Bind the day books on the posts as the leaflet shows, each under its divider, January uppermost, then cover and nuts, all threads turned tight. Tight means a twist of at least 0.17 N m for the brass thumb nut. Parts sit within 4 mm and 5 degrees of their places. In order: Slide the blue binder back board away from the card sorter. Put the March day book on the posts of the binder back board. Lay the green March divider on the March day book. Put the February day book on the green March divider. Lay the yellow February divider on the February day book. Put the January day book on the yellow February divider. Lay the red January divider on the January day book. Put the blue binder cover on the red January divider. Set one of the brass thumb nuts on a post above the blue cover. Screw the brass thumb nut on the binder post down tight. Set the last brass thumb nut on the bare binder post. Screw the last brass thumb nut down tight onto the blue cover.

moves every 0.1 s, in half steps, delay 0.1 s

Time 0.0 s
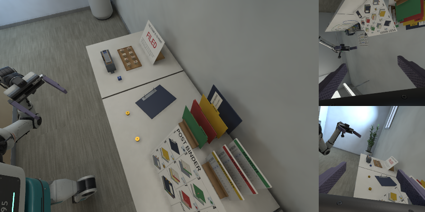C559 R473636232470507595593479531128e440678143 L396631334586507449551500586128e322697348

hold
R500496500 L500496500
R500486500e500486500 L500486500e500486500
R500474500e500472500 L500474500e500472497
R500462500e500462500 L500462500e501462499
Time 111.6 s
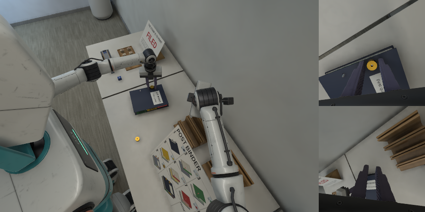C559 R542652351509584553478554419018e540608241 L488711414500600500599500513034e421636382

L500500500500396500500
L501500498500398500500
L500500500500398500500
L500500500500396500500
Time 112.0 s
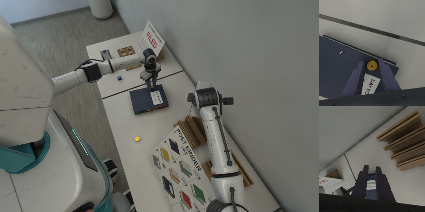C559 R542652351509584553478554419018e540608241 L488710414500600500561500579034e421637381

L500500500500396500500e501514493
L500500500500396500500
L500500500500396500500
L500498500500398500500
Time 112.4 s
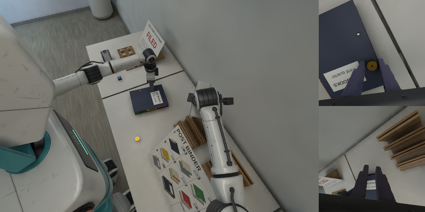C559 R542652351509584553478554419018e540608241 L488710414500600500486500599034e421639380

L500500500500398500500
L500500500502396501500
L500500500502396501500
L500500500500396500500
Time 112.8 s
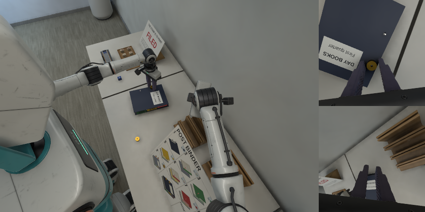C559 R542652351509584553478554419018e540608241 L488710414500600500420500561034e422640379

L500500500500396500500e506510489
L500500500500398500500
L500500500500398500500
L500498500500396500500
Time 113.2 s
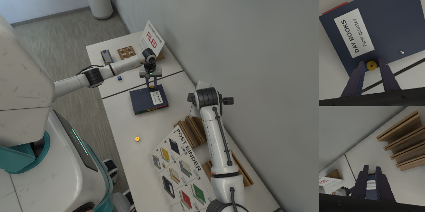C559 R542652351509584553478554419018e540608241 L488710414500600500401500487034e422642377

L500500500499396502500
L500500500499396502500
L500500500502396501500
L500500500502398501500e497498503
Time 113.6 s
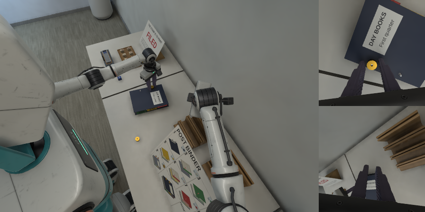C559 R542652351509584553478554419018e540608241 L488710414500600500440500420034e423643376

L500500500500404500466
L499498502500442500500
hold
hold
